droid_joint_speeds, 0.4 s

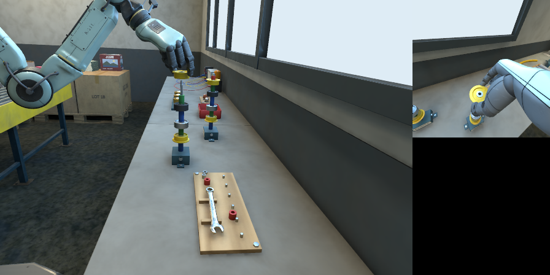R joints -18 24 118 -25 -101 63, 677 121 310, 36 30 -88, 64 -76 0, 33, tips 20 20 149, 20 90 150, 8 54 76, -13 52 67. Torso joints 678. Camera 621 -691 394, 16 92 -35, 99 -16 5

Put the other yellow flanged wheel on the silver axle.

[0.00, -0.01, -0.01, 0.00, 0.02, 0.01, 0.85, 0.000, 0.000, 0.000, 0.000, 0.000, 0.000, 0.000, 0.000, 0.000, 0.000, 0.000, 0.000, 0.000]
